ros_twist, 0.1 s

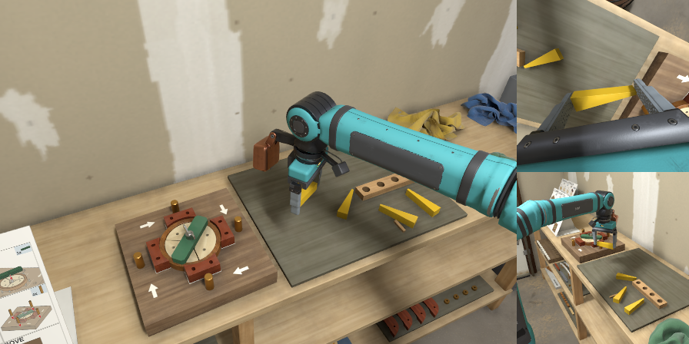R 472 351 1011, 0 -1 -100, -79 61 -1, 99. Camera -212 537 1710, 74 -8 -67, -11 -99 -1

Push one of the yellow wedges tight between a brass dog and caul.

twist: {linear: {x: 0.026, y: 0.279, z: -0.008}, angular: {x: -0.01, y: 0.00, z: 1.40}}
gripper: {position: 0.089}
